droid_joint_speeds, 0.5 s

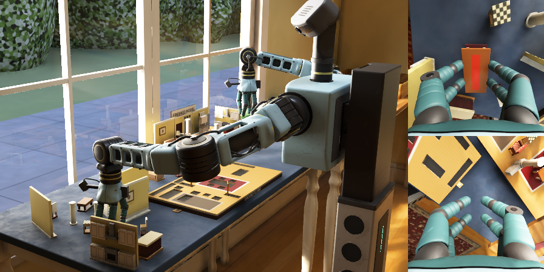R joints 94 66 -81 95 -87 102 -108, 482 -358 201, 0 0 -100, 73 -69 0, 16, tips 19 -17 131, 19 16 131, -19 16 131, -19 -17 131. L joints 48 74 -56 88 -100 83 -59, 456 464 31, 0 0 -100, 34 -94 0, 38, tips 19 27 130, 19 -28 131, -19 -28 131, -19 27 131. Torso joints 650. Base. Camera -484 1483 671, 51 -81 -27, -84 -54 1

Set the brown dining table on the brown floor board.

[0.00, 0.00, 0.00, 0.00, 0.00, 0.00, 0.00, 0.85, 0.000, 0.000, 0.000, 0.000, 0.000, 0.000, 0.000, 0.000, 0.000, 0.000, 0.000, 0.000, 0.09, 0.05, 0.06, 0.07, 0.04, 0.16, 0.01, 0.79, 0.000, 0.003, 0.000, 0.000, 0.000, 0.000, 0.000, -0.003, 0.001, 0.000, 0.000, 0.000, 0.000, 0.000, 0.000, 0.000]
